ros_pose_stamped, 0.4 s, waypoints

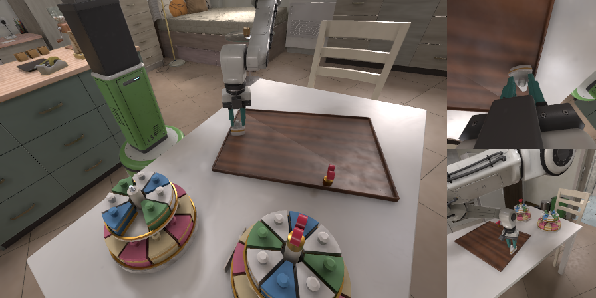R 523 61 55, 0 0 -100, -79 -61 0, 29. Base. Camera 894 -450 484, -50 56 -66, 80 60 -10
pose: {position: {x: 0.5226, y: 0.0610, z: 0.0548}, orientation: {x: 0.897, y: -0.443, z: 0.000, w: 0.002}}
gripper: {position: 0.0287}
base: {forward: 0.0000, left: 0.0000, turn_left: 0.000}

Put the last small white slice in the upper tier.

pose: {position: {x: 0.5226, y: 0.0613, z: 0.0537}, orientation: {x: 0.897, y: -0.442, z: 0.001, w: 0.002}}
gripper: {position: 0.0117}
base: {forward: 0.0001, left: 0.0000, turn_left: 0.000}
